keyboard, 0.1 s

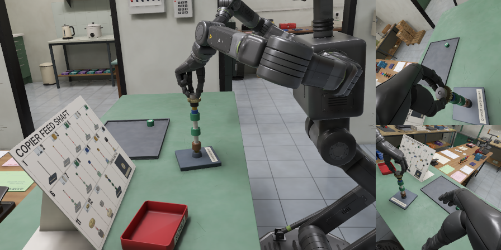R 106 202 1388, 13 91 -40, -95 0 -32, 96, tips 15 -12 123, 21 106 124, 4 106 125, -13 107 122, -28 104 102. L 4 297 1072, 1 100 0, 65 0 -76, 21, tips 14 -29 124, 24 -65 125, 6 -65 125, -10 -41 58, -21 -41 53. Base. Camera 540, -2 35 94, 100 6 0

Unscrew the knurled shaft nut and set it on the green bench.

L> q10 x15 ring 0 -1 -1 little 0 -1 -2
